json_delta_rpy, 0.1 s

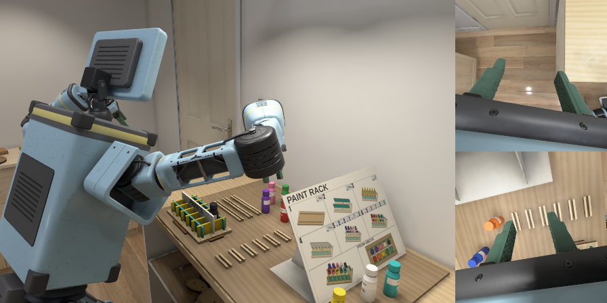R 426 -429 270, -9 -30 -95, -96 27 1, 46. L 414 396 338, 57 0 -82, -41 -86 -29, 70. Base. Camera -354 -932 651, 71 63 -30, 66 -75 -1

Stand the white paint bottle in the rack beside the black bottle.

{"right": {"position": {"x": 1.1, "y": -22.2, "z": 6.4}, "rotation": {"roll": 0.5, "pitch": -0.3, "yaw": 0.0}}}
